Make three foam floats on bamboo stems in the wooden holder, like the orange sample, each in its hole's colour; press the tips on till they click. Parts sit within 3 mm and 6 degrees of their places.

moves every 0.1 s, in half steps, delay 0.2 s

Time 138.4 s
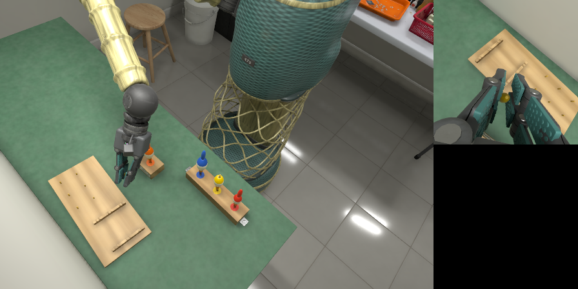C555 R464689348482585450405498531012e425606481

R607474511500484500500e526474474
R606476509502486500500e528476470
R608480508502486500500e530478467
R609484510500484502500e533478465
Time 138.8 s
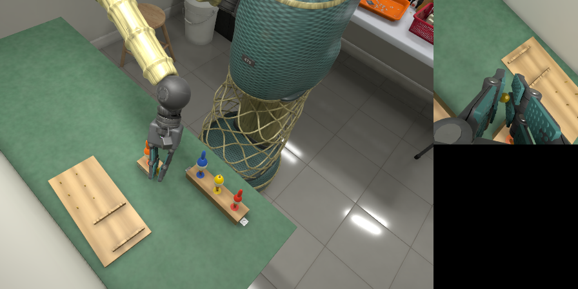C555 R487683350486585449402497520012e431600475

R609484510500484502500e535478463
R609488510500484500500e537482460
R606492509500486500500e538484458
R592500509500490500500e537490460
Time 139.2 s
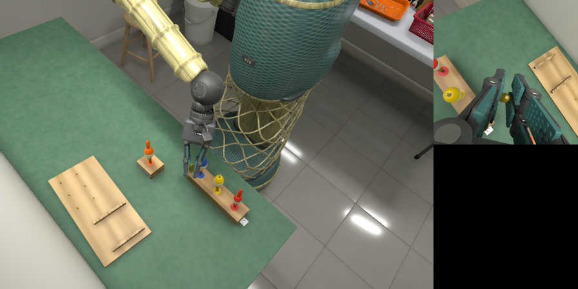C555 R510680352491585448401495509012e438596467

R574504507500494500500e531494465
R545512504500496500500
R518514501
R504512501
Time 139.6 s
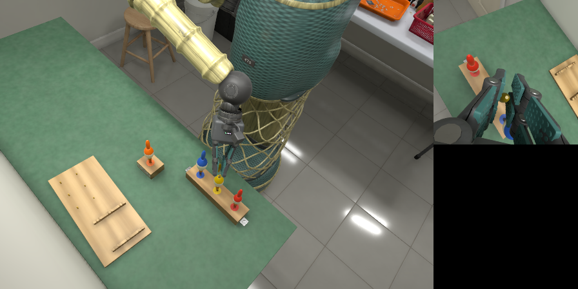C555 R526681354493585447400495504012e445594460

hold
hold
hold
R500508500
R500514500
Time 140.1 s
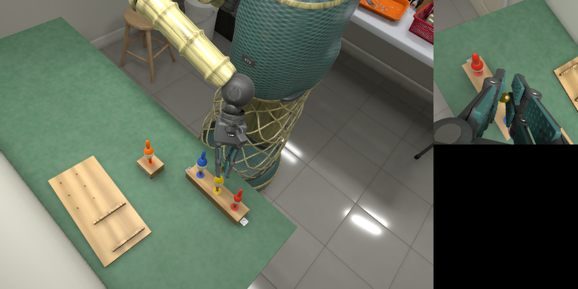C555 R527683354494585447400495503012e445594459

R500516500
R500512500
R500510500
R502510500
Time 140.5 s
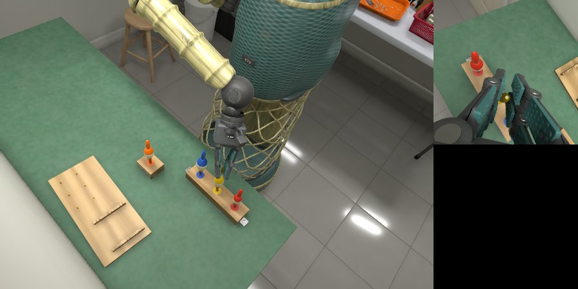C555 R527685354494585447400495503012e445596458

R504512499
R506512499
R506512499e499512492
R504514499
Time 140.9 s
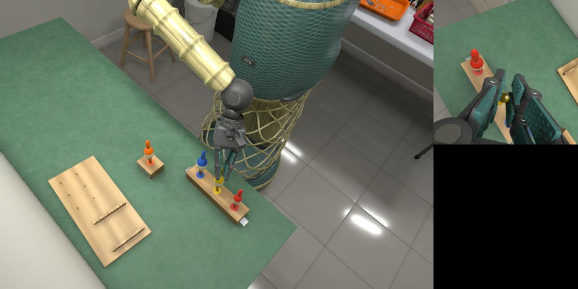C555 R527688354494585447400495503012e446596457

R502516500
R500516500
R500512500
hold
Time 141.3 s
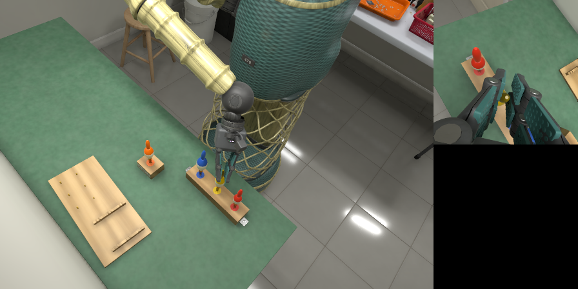C555 R528690354494585447400495503012e446598456

R500504498
R500498498
R500494498
R500490500
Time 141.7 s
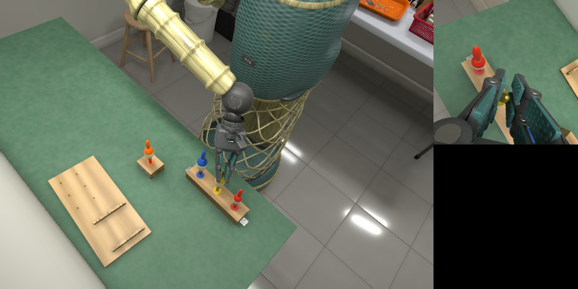C555 R528690354494585447400495503012e446598456

hold
R500496500
hold
hold
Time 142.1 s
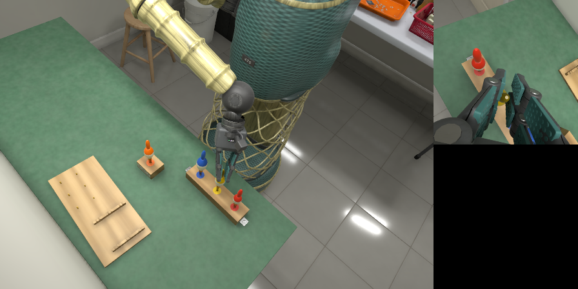C555 R528689354494585447400495503012e446597456

R506502501501500504500
R510506501501500508500
hold
R504504499
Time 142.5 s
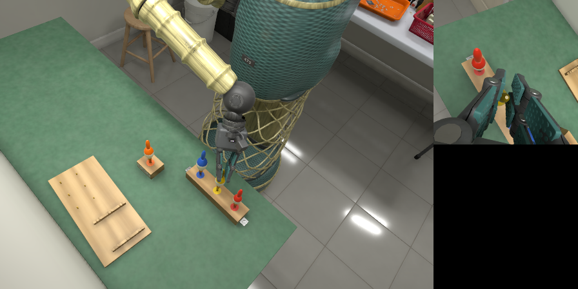C555 R529689354492585448400492503012e448596455

hold
R500502500500500500510
R502500500500500500509
hold
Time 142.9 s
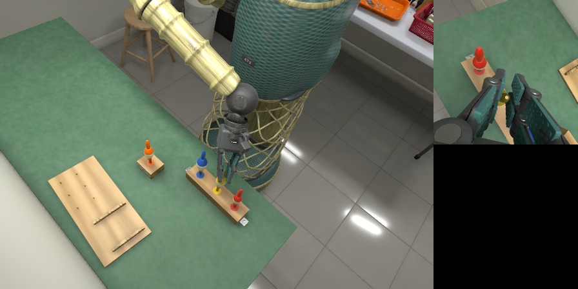C555 R529690354491585448400491503013e449596454

hold
R498500500
R492500501499500492500
R486498500500500484500e459530524
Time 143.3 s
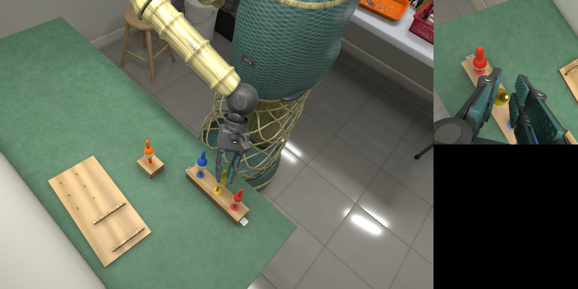C555 R529690354491585448400492503021e449596454

R484498500500500486500
R488500500
hold
hold
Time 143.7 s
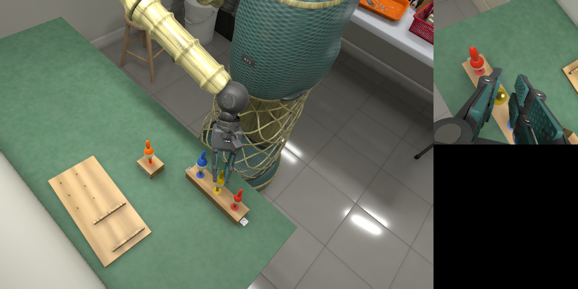C555 R526690354498585448400500503021e443600458

R500494502
R502488502
R506476499
R506468499500500500506
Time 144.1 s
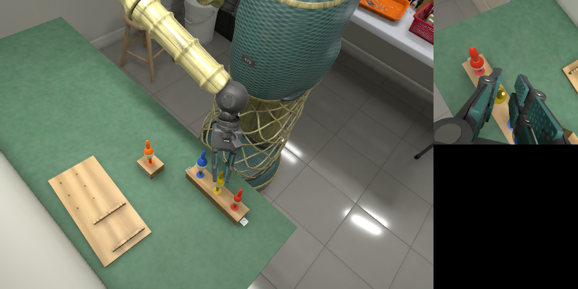C555 R527688354498585447400500503021e443599458

R502468500
R501470504500500500540e499488510
R501466520500500500540e493484521
R502460538500500500540e489476534
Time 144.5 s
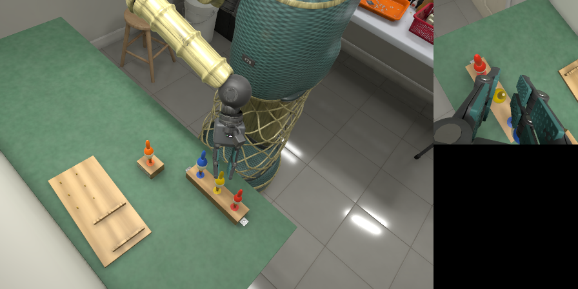C555 R527682354498585447400500503039e444596460

R503458560500500500540e486470544
R503466572500500500533e483470551
R503478562e486478541
R502486542e492486527
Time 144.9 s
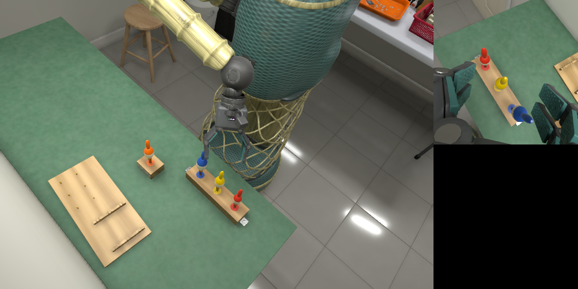C555 R528674366498585447400500504109e441590469

R501494520e496494513
hold
hold
hold
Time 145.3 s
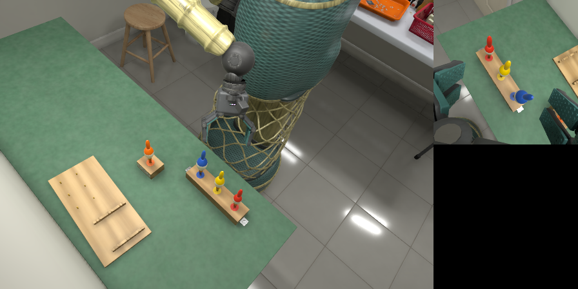C555 R528672371498585447400500503111e439588473

R506500487500500500460
R514502470500500500460
R526508444502502500460e531508449
R535512420504502499460e544514429
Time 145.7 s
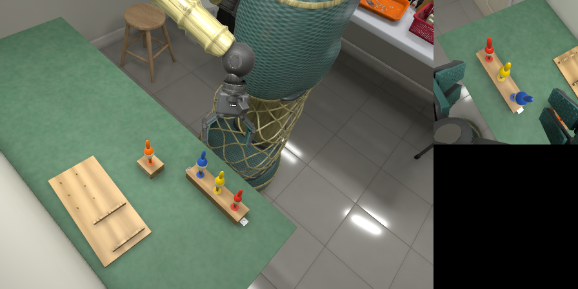C555 R529672368498585447400500503096e441588470

R539518407504502499460e553518419
R541520405502504500470e555522419
R538526416e552528426
R530530431500502500500e542528439
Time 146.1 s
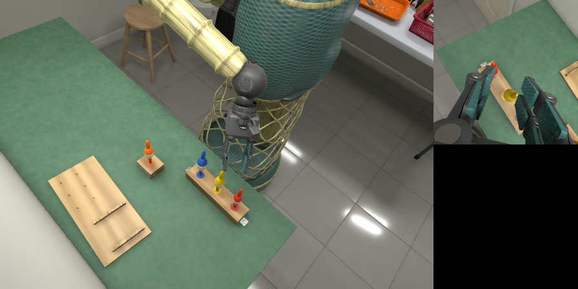C555 R537675350497587450400500506028e452592454

R518534459e526524460
R508538483e511520478
R502542498e502520488
R498544500e498522488
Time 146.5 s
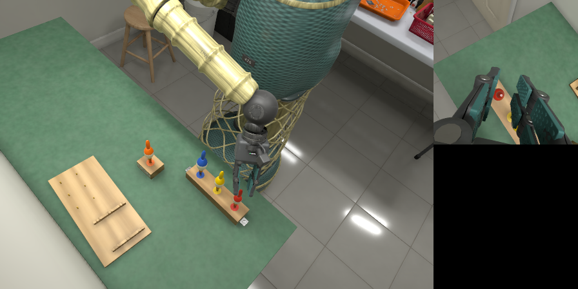C555 R541683340497587451400500507028e458597444

R500540500e499520490
R500528500e499514492
R500516502
R500506500
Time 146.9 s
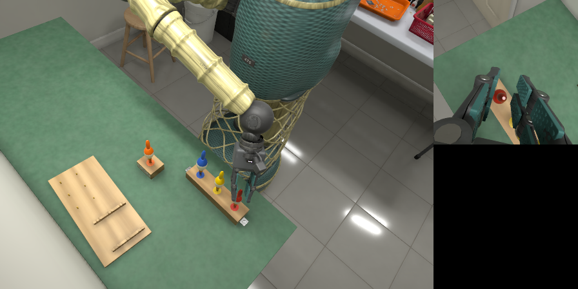C555 R541691340497587450400500507028e458601442

R500504500
hold
R500500500500500500472
hold
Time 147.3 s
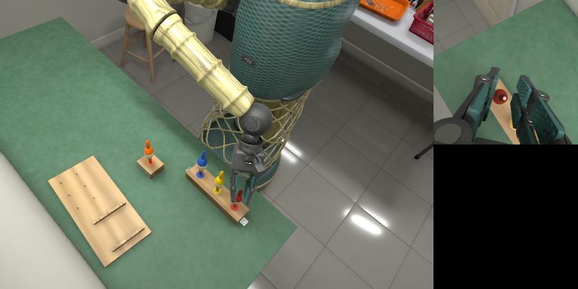C555 R541692340497587450400500507028e457602442

hold
hold
hold
hold
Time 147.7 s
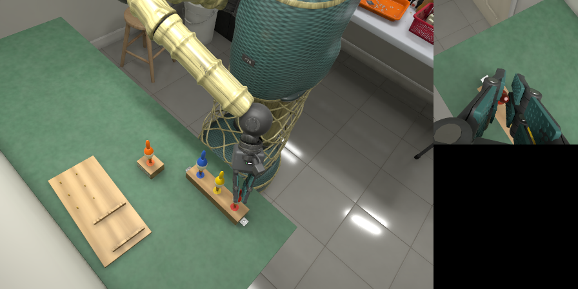C555 R541692340497587450400500507013e457602442

R512498500501500510500
R520498499502500516500
R518500497502502514500
R508502499
R498502500500500500500
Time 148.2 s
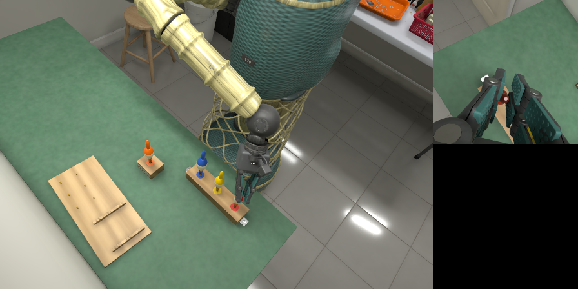C555 R544692339490587451401492507013e464598439

R498502502500500498510
R500502502500500500508
R502500500
hold
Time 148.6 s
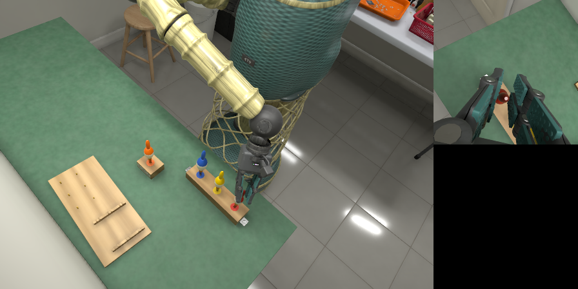C555 R544692340489587451401492507023e464598439

R498500500500500498500
R492500501499500492500
R488498502498500484500
R486498500
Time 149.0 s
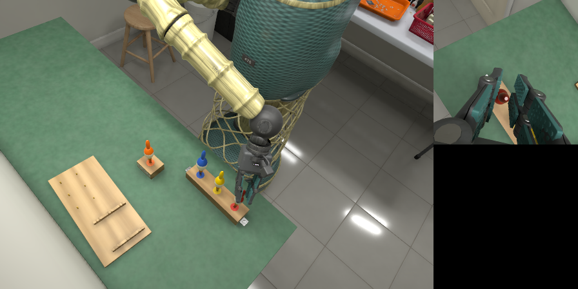C555 R544692339491587451400494507021e463599440

R490500499e481514509
Re492508503
R500498500
R502492500
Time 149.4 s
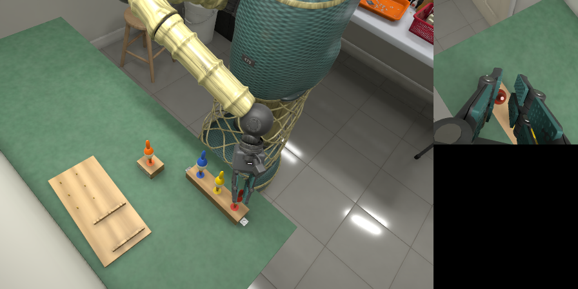C555 R541692340496587450400499507021e458602442

R504486501
R506476499
R504468499500500500507
R502466502500498500500
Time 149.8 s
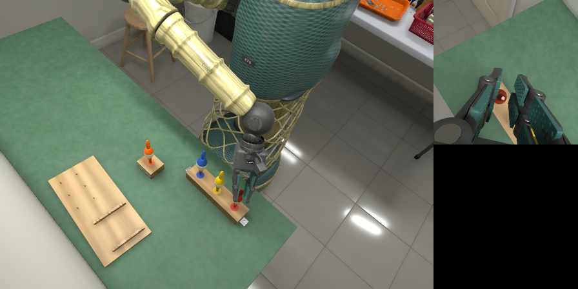C555 R542689339496587450400499507021e459600442

R498466502500494500500e490494512
R493464507500482500500
R488464512500470498500
R481468519500462498500
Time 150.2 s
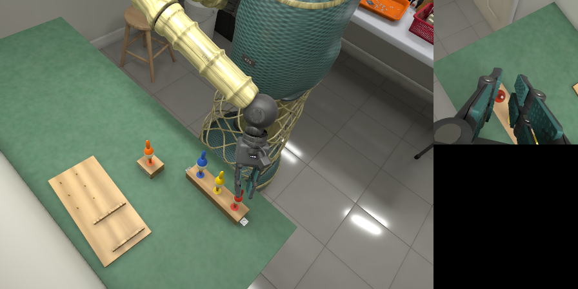C555 R542682340499587450400499501028e456597445

R477474522500460500500e445524540
R475482524500462500500e443532541
R472488526500462500500e445534540
R472490528500462498500e447536540
